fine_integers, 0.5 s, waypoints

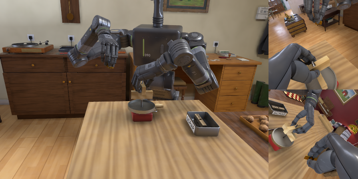R 495 -103 975, 28 8 -96, 61 76 24, 6, tips 15 33 124, 21 53 125, 5 55 126, -12 48 122, -27 50 110. L 524 54 901, -34 -23 -91, -30 95 -12, 11, tips 16 -33 125, 21 -60 126, 4 -58 126, -12 -55 121, -28 -55 109. Base. Camera 1227 259 1153, -89 -30 -34, -33 94 3
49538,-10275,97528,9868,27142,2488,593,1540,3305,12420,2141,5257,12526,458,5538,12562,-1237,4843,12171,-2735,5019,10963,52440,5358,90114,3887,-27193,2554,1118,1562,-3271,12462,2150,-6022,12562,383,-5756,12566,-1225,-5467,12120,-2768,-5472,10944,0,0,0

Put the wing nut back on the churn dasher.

49541,-10163,97588,9772,27241,2499,0,1440,4234,12136,2111,5009,12435,428,4950,12272,-1182,4771,12090,-2716,5095,10961,52417,5419,92658,3888,-27184,2549,2010,1576,-2729,12483,2150,-6546,12572,380,-6395,12590,-1253,-6080,12137,-2769,-6107,10943,-1,3,0
